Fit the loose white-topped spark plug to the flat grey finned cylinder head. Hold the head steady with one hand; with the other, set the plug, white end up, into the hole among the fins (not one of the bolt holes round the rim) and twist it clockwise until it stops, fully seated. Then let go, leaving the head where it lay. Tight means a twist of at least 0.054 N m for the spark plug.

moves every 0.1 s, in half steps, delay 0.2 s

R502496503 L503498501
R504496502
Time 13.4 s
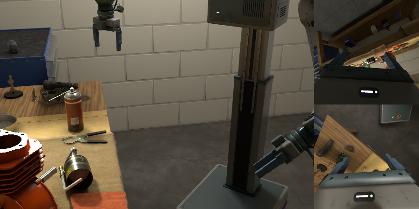C525 R449615648500600500583500445110e454522730 L575663487422562490481461410110e660634572

R507498495495502496500
R514500485490506492500
R521500471481512484500
R530500455474518477500
R536496439464524469500 L501498502
R537488423455532463500
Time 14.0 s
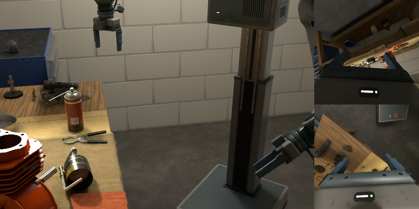C525 R450615645505600494581492442110e454523731 L575663487422562490481461410110e661634572

R531476408447540459500
R521462393439548454500
R505446385434558451500
R480430380429568447500
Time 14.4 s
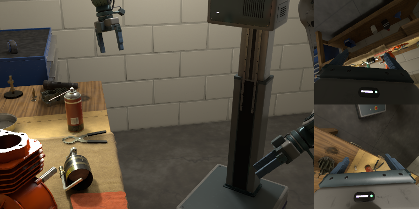C525 R455613633521593469566463435110e454529734 L575663487423562490481461410110e660634572

R448418383427580443500e505568525
R411410396426590442500e506574523
R374410417427600441500e508574522
R339420446431608438500e511582524
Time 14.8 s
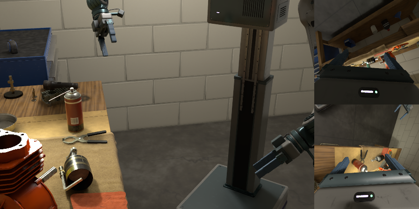C525 R452603614524567429526425439110e455538737 L575664487422562490481461410110e660634572

R308440482437616437500e512586521
R288468520445620434500
R279504560455624431500
R287540593464624430500
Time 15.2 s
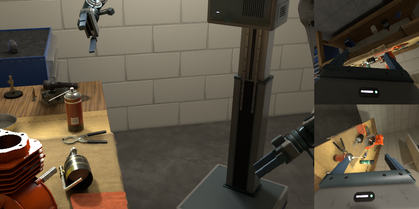C525 R427592605491532406471409472110e457550741 L575663487422562490481461410110e660634572

R307576621473622426500
R338608638481616423500
R374634645489606420500
R415650644492596418500
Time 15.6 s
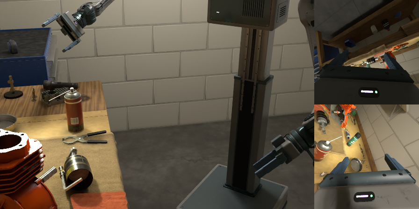C525 R394598618443526422436426522110e460564743 L575663487423562490481461410110e660634572

R453658632496586417500
R489658617499576418500
R518650597502564421500
R542638578502552426500
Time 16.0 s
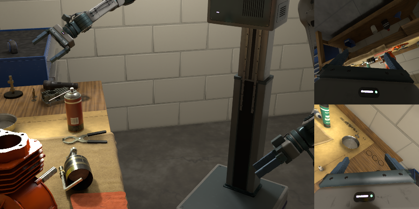C525 R379621640428552454432459560110e463575742 L575663487423562490481461410110e660634572

R555620559501542431500
R560602544501534438500
R559580532500526447500
R554560521499518457500
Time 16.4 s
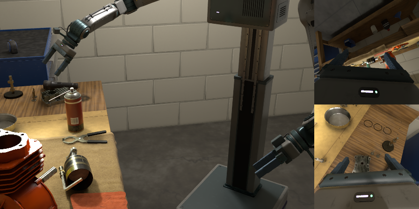C525 R385643652444578473440485579110e466585741 L575663487423562490481461410110e660634572

R543542514500512468500
R530526508501508480500
R518512505502504489500
R508502502501502494500
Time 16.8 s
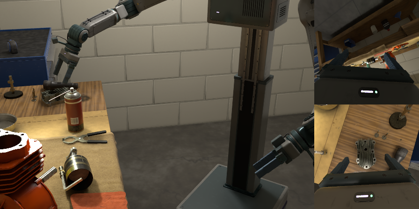C525 R392653655461589477447498585110e468589739 L575663487423562490481461410110e660634572

hold
R503496501
hold
hold
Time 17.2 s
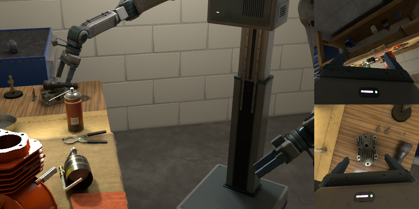C525 R394654655464591478448500585110e468590739 L575663487423562490481461410110e660634572

hold
hold
R504494502
R505492504
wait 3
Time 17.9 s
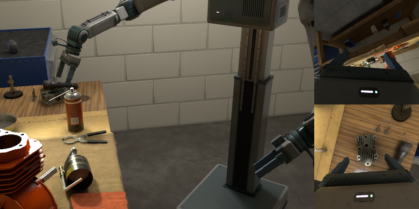C525 R394654656464591478448500585110e468589739 L575663487423562490481461410110e660634572

R503496501
hold
R503496501500500500484
R498510497
R490532492
R482550488498500501500
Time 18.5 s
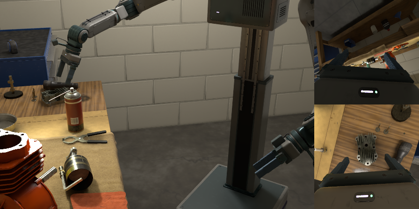C525 R394654655464591478448500585109e468589739 L575663487422562490481461410110e660634572

R477560484
R480558485
R483552485
R485544489
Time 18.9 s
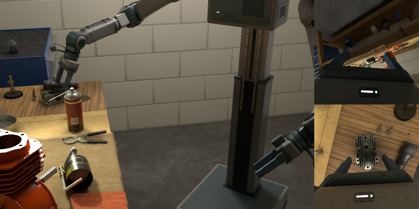C525 R390663654464591478448500585094e471600732 L575663487423562490481461410110e660634572

R486540490
R491528494
R497516495
R499504498
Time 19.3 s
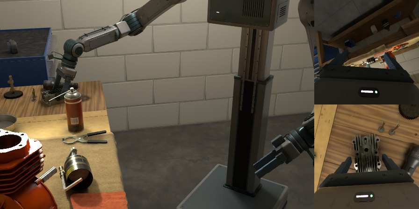C525 R388670652464591478448500585094e473607726 L575663487423562490481461410110e660634572

R501500502500500500460
R501496502500500500460
R503496501500500500460
hold
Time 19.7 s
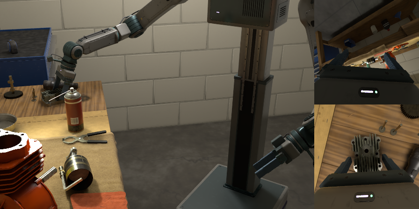C525 R387671652464591478448500585094e473608725 L575663487423562490481461410110e660634572

R503496501500500500460
R503496501500500500490
R503496501500500500490
R503496501500500500490
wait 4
R503474501
R503452501
R503436501
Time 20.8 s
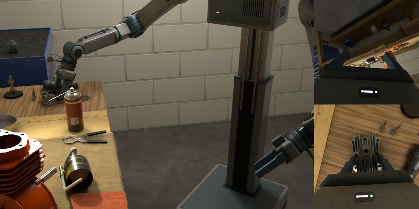C525 R387671652464591478448500585073e473608725 L575663487423562490481461410110e660634572

R504434502
R506448501
hold
R503482501
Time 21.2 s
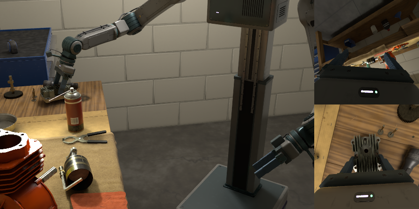C525 R387663652464591478448500585073e470603729 L574663487423562490481461410110e661634572

hold
hold
hold
hold
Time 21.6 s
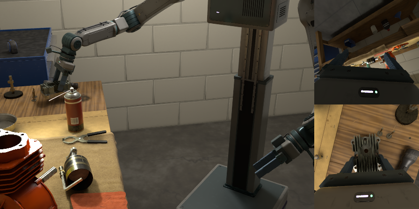C525 R387661651464591478448500585073e470602729 L575663487423562490481461410110e660634572

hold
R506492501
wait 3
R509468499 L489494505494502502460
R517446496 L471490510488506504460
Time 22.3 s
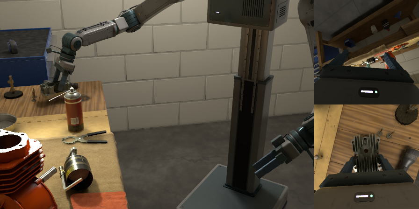C525 R387661652464591478448500585073e470602729 L575663487423562490481461410110e660634572

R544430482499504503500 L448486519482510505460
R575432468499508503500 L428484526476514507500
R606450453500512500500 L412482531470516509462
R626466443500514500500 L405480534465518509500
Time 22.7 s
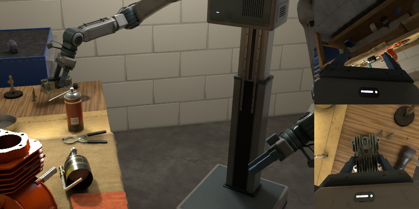C525 R394652648463590479450500587073e469597732 L566662490420559488477452415072e656636575

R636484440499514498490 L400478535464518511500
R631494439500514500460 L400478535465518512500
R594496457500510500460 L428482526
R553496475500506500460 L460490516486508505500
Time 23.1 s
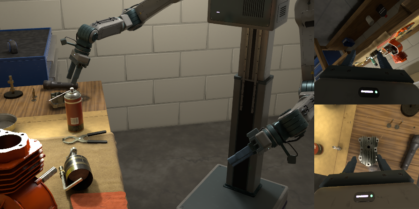C525 R411649640462590481456500590063e473604731 L552659495416553486473438427066e645639580

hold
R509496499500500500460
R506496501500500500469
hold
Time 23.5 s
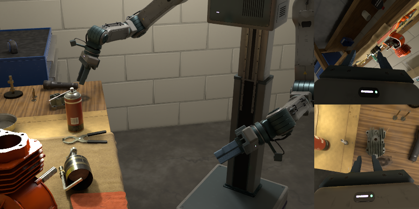C525 R418649636461590482458500591012e476609729 L547658497415550485472433432066e641640582

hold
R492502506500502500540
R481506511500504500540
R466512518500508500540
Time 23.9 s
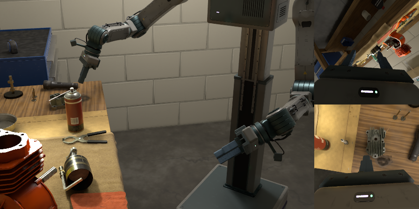C525 R418649637461590482458500591000e476609729 L547658497415550486472433432066e641640582

R455518523500510500540
R451520524500512500540
R454520525500512500540
R462514519500510500540
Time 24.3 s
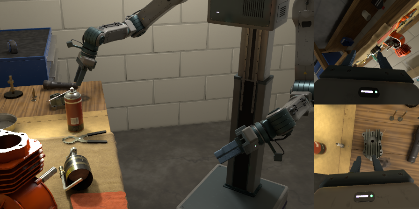C525 R411652640461591484463500593053e475608729 L547658497415550486472433431066e641640582

R471510515500508500521
R482504510
hold
hold
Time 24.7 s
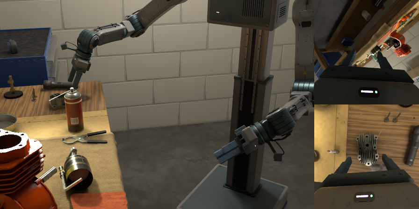C525 R406655642460591486467500594094e474608728 L547658497415550486472433431066e641640582

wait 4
R503498501
hold
hold
R496516498
R488536496
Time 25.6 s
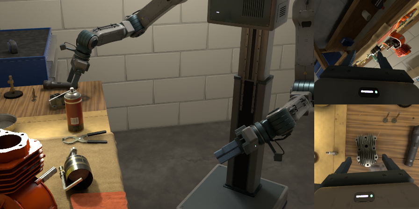C525 R405655643460591486467500595094e474608728 L547658497415550486472433431066e641640582

R484552494
R481554494498502501500
R483550493
R484544494
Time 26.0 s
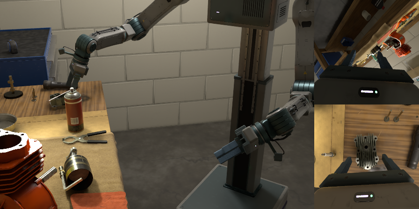C525 R403662642460591486468500595094e477613724 L547658497415550486472433431066e641640582

R487540495501500502500
R488534496
R492522496
hold
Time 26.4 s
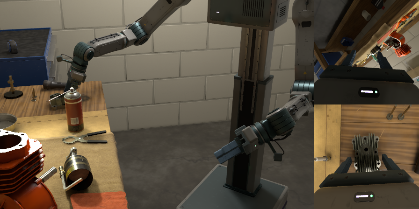C525 R400669641460591487468500595094e479617719 L547658497415550486472433431066e641640582

hold
R501496502500500500460
R503496501500500500460
R503496501500500500460
R503496501
hold
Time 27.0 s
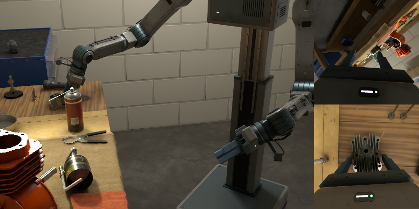C525 R399671640460591487468500595094e479618718 L547658497415550486472433431066e641640582

R503496501500500500460
R503496501498500501490
R503496501498500501490
R503496501498500501490
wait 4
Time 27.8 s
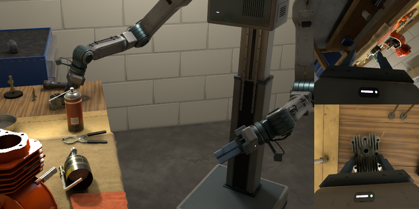C525 R399671640460591487468500595073e479618718 L547658497415550486472433431066e641640582

R501474502
R501452502
R501434502
R503434501
R506448501
hold
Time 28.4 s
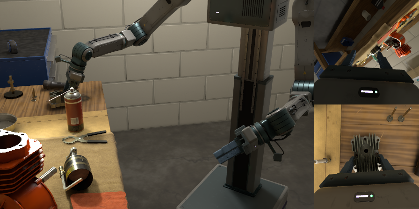C525 R399666641460591486468500595073e477614720 L547658497415550486472433431066e641640582

hold
hold
hold
R507470500 L492494506497502502500
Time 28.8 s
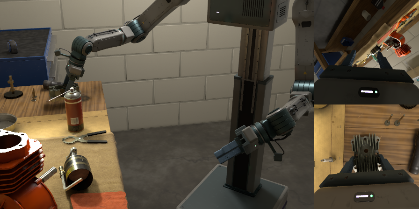C525 R399661641460590486468500595073e476613721 L547658497415550486472433431066e642640582

R517448496 L480492509492504503500
R544432482500502500500 L461488514487508506500
R575432468500506500500 L449488518481510508500
R605448455500508500500 L437484524478512510500
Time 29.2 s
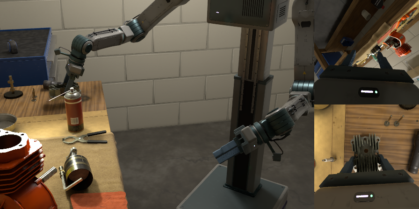C525 R400657640460590486468500595073e474611722 L545658498414549486472431433066e639640582

R623466446500510500500 L426482527475514513500
R634480441500510500500 L420480528473514514500
R638486439498510501500 L418480530473514514500
R639488438498510501500 L417480531473514514500
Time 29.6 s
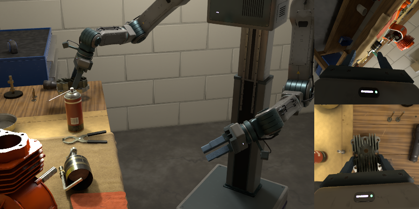C525 R415651633459591488472500596073e479618718 L535656501411543486472422444066e631641586

R638488436498510501500 L418480532473516514500
R635486429500510500500 L418480532474516515500
R630486420500510500500 L418478532473516517500
R621486407500512500500 L416478534474516518500
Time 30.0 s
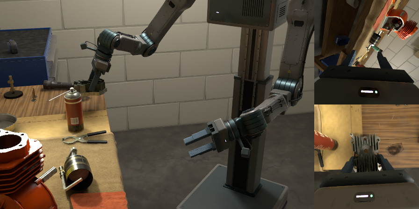C525 R435650623458590490477500597073e495633704 L521653506407534488474413458066e622640588

R611488397500512500500 L418478532474514518500
R596486385500512500500 L418480532476516519500
R582486376500512500500 L416478534476516519500
R566486367500512500500 L416478534476516519500
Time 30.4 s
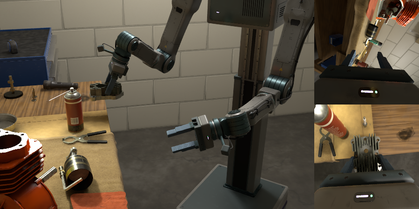C525 R453649609458590493484500599073e517643678 L508651511403523492480406473066e613638590

R553486362498512501500 L417478535476514519500
R540486358498512501500 L419478534476514519500
R530486357498510501500 L423480533479514519500
R522486356498510501500 L429480532481514518500
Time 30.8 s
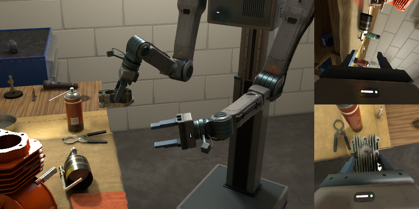C525 R462648588458591496491500600073e532641652 L495648517401512498488402486066e604634589

R512486356498510501500 L441482526484512516500
R504486354498510501500 L454486522486508512500
R498486356498510501500 L468488517490506510500
R492486355498510501500
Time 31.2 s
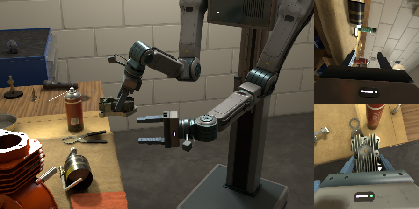C525 R465647565457590499496500600073e534632633 L483645521400503504497400497066e597629587

R487486358498510501500 L493492507
R483486363499510498500
R483486373497510499500
R484488397497508499500
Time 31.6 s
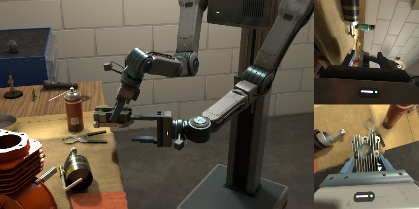C525 R463646542457590501502500600073e527618617 L480645522400500506500400500066e595628586

R488488423
R492490457
hold
R499492498500502500500
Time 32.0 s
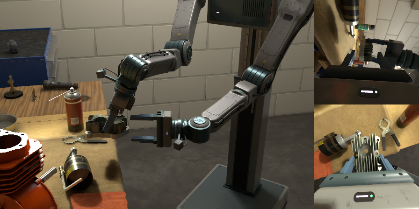C525 R460645524457590502506500600073e520604606 L480645522400500506500400500066e595628586

hold
hold
hold
hold
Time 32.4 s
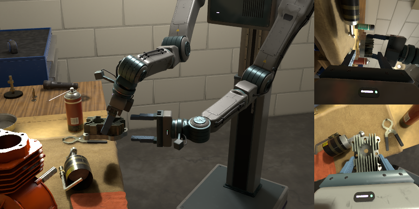C525 R460644524458591503507500600073e520602605 L480645523400500506500400500066e595628586

R502494503
L502494503
R501494504 L503492505
hold
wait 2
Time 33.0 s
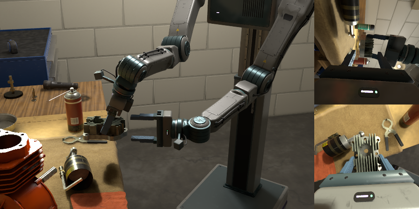C525 R460645524458591503507500600073e519602606 L480644523400500506500400500066e595628586

L483496504
L465496505500502500500
L447496505
L440496505
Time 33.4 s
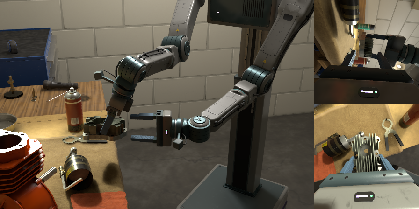C525 R460645524458591503507500600073e519602606 L478644523400500506500400500066e594627586

L440498505
L443496505
L447496505
L456494506
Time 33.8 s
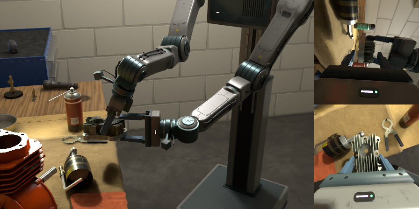C525 R459645524458591503507500600073e519602606 L468645523400500507500400500066e587620581

L472494505
L486494505
hold
L502494503500500500460
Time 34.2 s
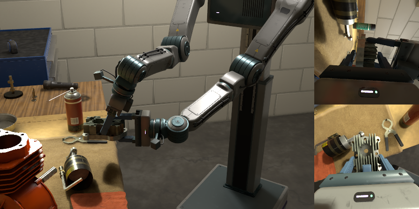C525 R459645524458591503507500600073e519602606 L462645524400500507500400500066e582613577

L503494505500500500460
L505494504500500500460
hold
L505496504500500500460
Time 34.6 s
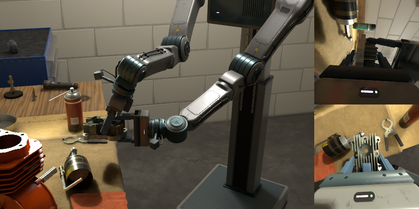C525 R459645524458591503507500600073e519602606 L462645524400500507500400500061e581613576

L503494505500500500460
L503494505500500500490
L503494505500500500490
L503494505500500500490
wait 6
L505492507
hold
hold
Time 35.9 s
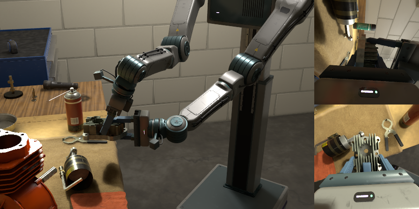C525 R459645524458591503507500600073e519602606 L462645524400500507500400500046e581613577

hold
hold
R501496502498500501521
hold
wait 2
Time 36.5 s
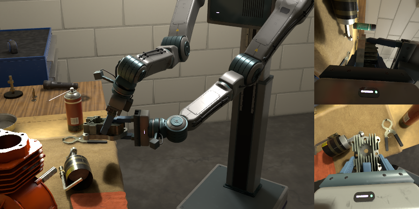C525 R459645524458591503506500600073e519602606 L462645524400500507500400500046e582614577

hold
L504488502
R509486503
R517464503
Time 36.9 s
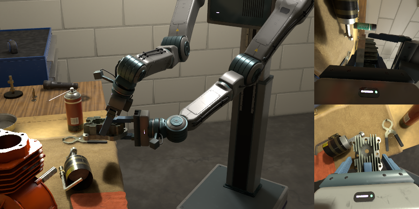C525 R459645524458591503506500600094e519602606 L462645524400501507499400500046e582614577

R525438505
R528416510
R515414529494504499500
R485426559485512496500
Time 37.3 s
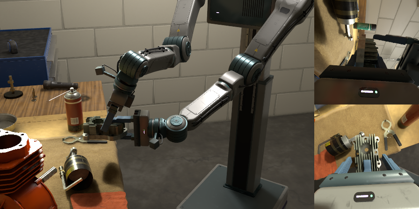C525 R462638524458591502506500600094e522603605 L462645524400501507499400500046e582614577

R453440586477518494500
R430452607473520492500
R420454613471520493500
R417456616469522494500
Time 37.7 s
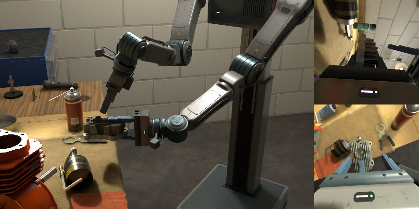C525 R457627534460591496514510599094e520610611 L462645524400501507499400500046e582614577

R416458614469522497460
R412460612469522497460
R409466611474520498460
R404472610482518495500
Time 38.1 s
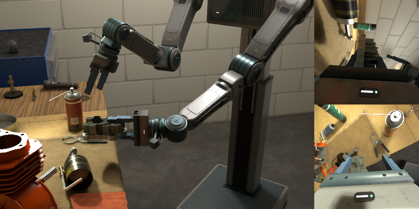C525 R444621552461591485525526593094e508618625 L462645524400501507499400500046e582614577

R400478608491514494500
R395484609502510492460
R394488607508506490480
R392492604512506489500
